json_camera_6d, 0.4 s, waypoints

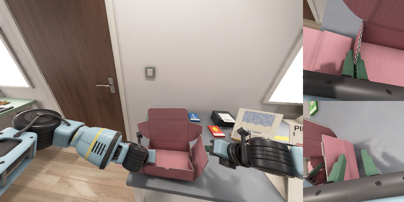R 246 217 441, -23 37 90, 89 44 5, 34. L -15 280 542, 21 39 89, 97 0 -23, 2. Base. Camera 528, 0 -88 -47
{"right": {"position": [0.246, 0.217, 0.441], "rotation": [0.380, -0.815, 0.437, 0.895, 0.443, 0.048], "gripper": 0.034}, "left": {"position": [-0.015, 0.280, 0.542], "rotation": [0.085, -0.919, 0.385, 0.974, -0.004, -0.226], "gripper": 0.002}, "base": [0.000, 0.000, 0.000]}

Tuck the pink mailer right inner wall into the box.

{"right": {"position": [0.200, 0.224, 0.458], "rotation": [0.389, -0.812, 0.435, 0.888, 0.456, 0.057], "gripper": 0.060}, "left": {"position": [-0.013, 0.283, 0.545], "rotation": [0.153, -0.921, 0.359, 0.980, 0.096, -0.172], "gripper": 0.000}, "base": [0.000, 0.000, 0.000]}
